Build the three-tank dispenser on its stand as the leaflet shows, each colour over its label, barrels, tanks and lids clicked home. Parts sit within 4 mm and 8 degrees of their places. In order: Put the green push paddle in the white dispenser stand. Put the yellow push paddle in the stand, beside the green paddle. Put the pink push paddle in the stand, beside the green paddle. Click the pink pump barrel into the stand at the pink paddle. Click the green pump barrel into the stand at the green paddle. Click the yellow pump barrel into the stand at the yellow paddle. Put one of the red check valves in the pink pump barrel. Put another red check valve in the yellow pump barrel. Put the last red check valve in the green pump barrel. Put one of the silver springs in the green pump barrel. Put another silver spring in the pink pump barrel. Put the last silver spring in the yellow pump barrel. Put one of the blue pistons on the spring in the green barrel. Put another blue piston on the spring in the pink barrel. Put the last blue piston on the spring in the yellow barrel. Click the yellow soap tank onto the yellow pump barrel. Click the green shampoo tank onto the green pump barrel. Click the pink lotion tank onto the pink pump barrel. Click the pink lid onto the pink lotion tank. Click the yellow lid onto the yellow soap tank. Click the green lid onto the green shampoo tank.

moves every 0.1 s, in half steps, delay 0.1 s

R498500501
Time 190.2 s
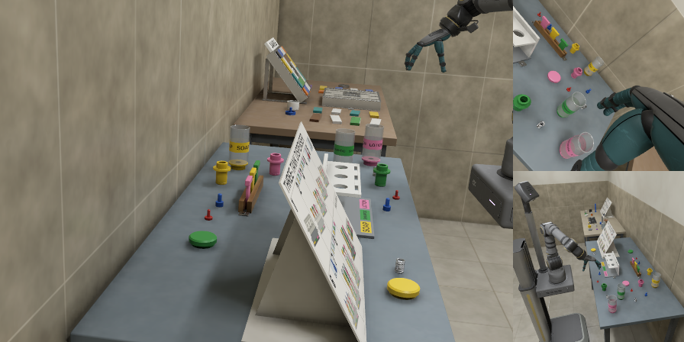C517 R625550708500600500400500504081t513490603i520589604m505590605e681502638

hold
Ri501500500
Rm501500500
Ri502500500m502500500
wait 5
B504498500
B516492500
B530484500
B541478499
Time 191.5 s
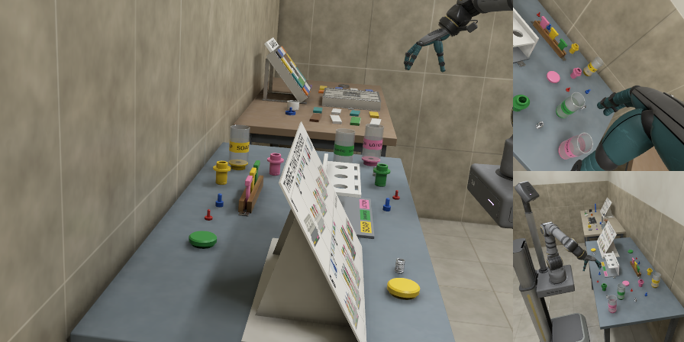C517 R623549709499600500400499504081t513490603i520589604m505590605e678502639

B545476499
B542478500
B533483500
B520490500
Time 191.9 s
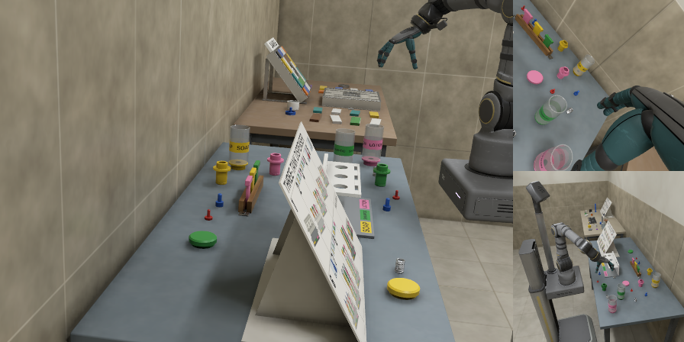C517 R605550720500600500400500504081t513490603i520589604m505590605e661502649

hold
hold
hold
hold
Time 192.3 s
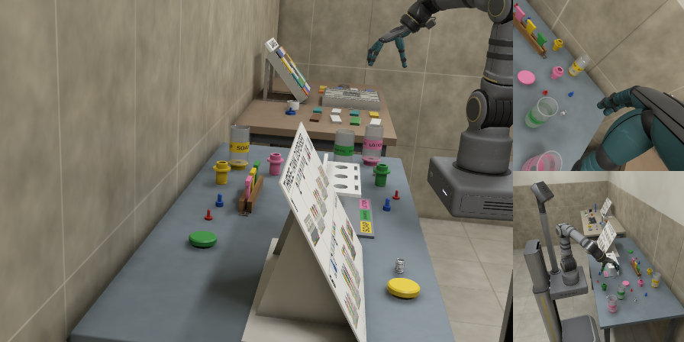C517 R600550722500600500400500504081t513490603i520589604m505590605e656502652

hold
R476512485t500505501i500492501m500494500
R454524466t500511501i500486501m500489500
R425538446500502500500t500512501i500486501m500488500
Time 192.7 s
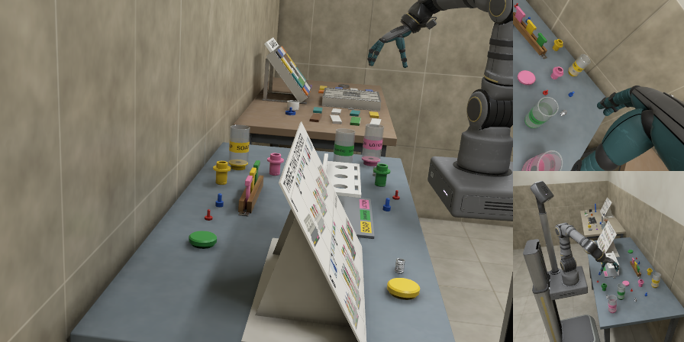C517 R600550722500600500400500505081t513491604i520587605m505588605e656502652

R409548434t500512500i500489500m500488500
R399554427500502500500t500511500i500489500m500488500
R397556424500502500500t500512500i500490500m500488500
R396556422500504500500t500512500i500489500m500488500
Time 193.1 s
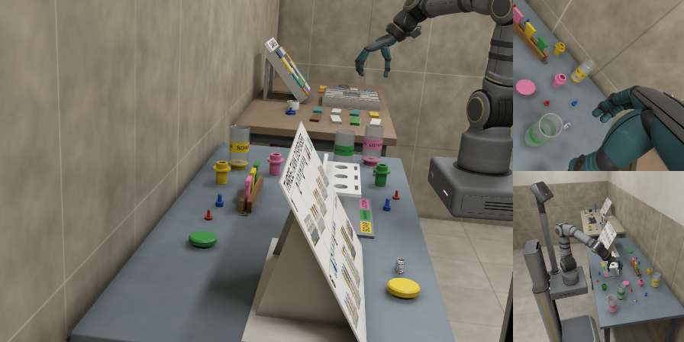C517 R586557712500600500400500505054t513505605i520570606m505573605e656502649

R396556422t500511500i500495500m500489500
R395556423501504502500t500503500i500495500m500495500
R395554424501504502500t500503500m500497500
R395554424i500497499m500498499
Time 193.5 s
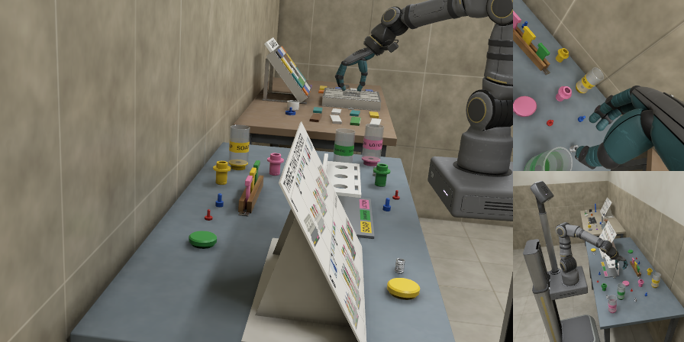C517 R569566699501600500400501507031t513517605i520561606m505560605e654502652

R395554424501504502500t501511497i500494498m500494498
R395554423499504503500t500502500i500499500m500499500
R394554421499504503500t500508498i500497499m500497499
R392554422t499497501i500503501m500502501
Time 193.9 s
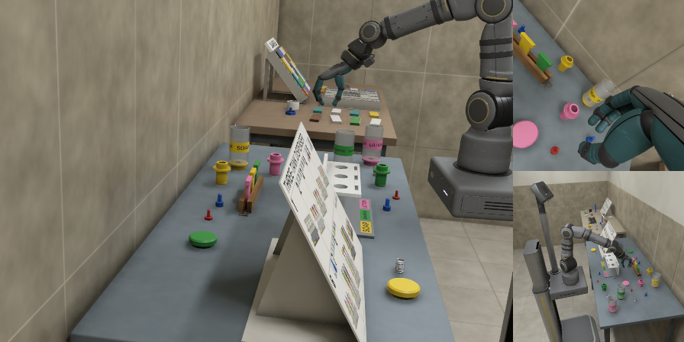C517 R553576687501600500400501510020t513523603i520556604m505556604e647503661

R392556422499504503500m500502501
R393556423
R395558423501504502500
R395558424
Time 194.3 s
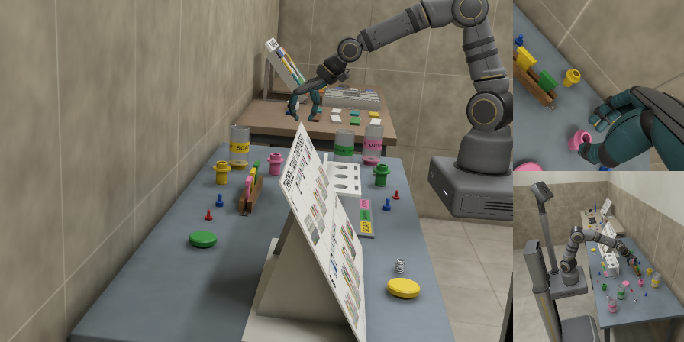C517 R535585674500600499401501512025t512521604i520558605m505558605e633507668

R395560424503504501500
R399562427
R405568431501504502500
R422570445
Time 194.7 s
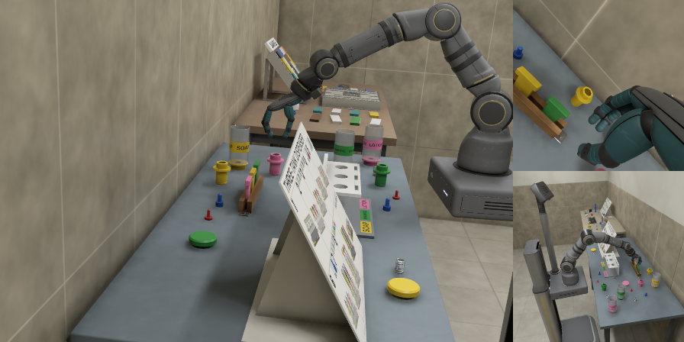C517 R518594661501600500401501513025t512521604i520559605m505559605e616517665

R446566463
R469546481
hold
R496508500
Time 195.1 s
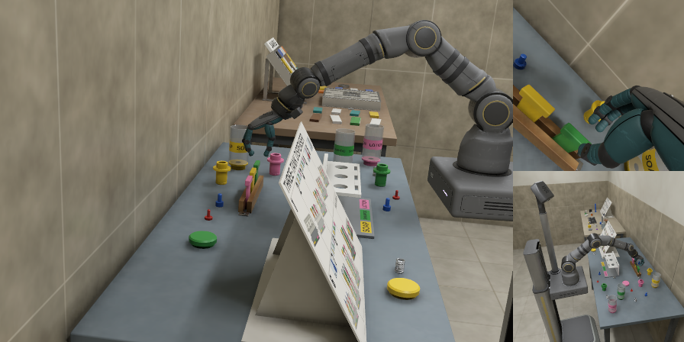C517 R507605653500600500401500515025t512521604i520559605m505559605e605527660

hold
hold
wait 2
R500498504
hold
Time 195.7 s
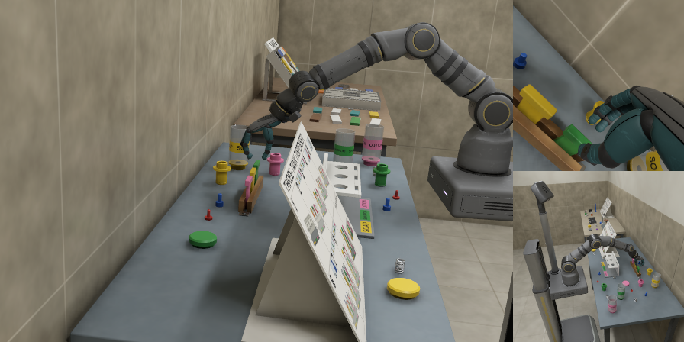C517 R507606653500600500401500515025t512521604i520559605m505559605e605528660

hold
hold
hold
R500514500
R500526500
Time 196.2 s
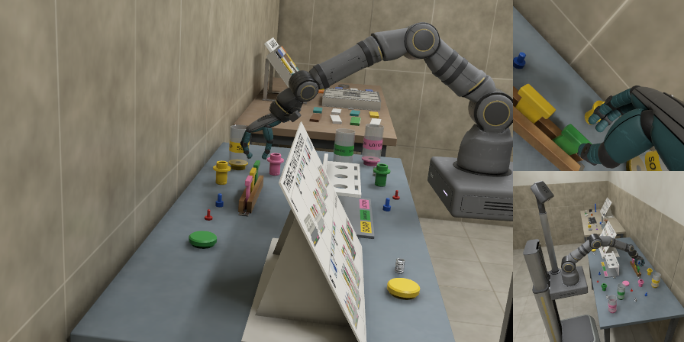C517 R507606653500600500401500515025t512521604i520559605m505559605e605528660

R501532497
R500528500
R500518500
hold
